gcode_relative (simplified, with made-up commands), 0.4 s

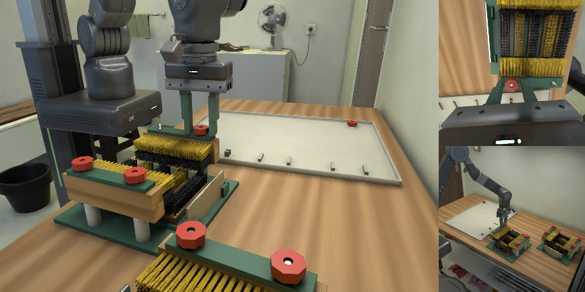R 487 -302 117, 0 0 -100, -100 -2 0, 38. Base. Camera 693 -799 301, -30 88 -38, 95 32 -1

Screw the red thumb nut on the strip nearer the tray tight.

G91 G1 X0.1 Y0.2 Z-0.1 A-0.2 B-0.3 C44.8 S37.6
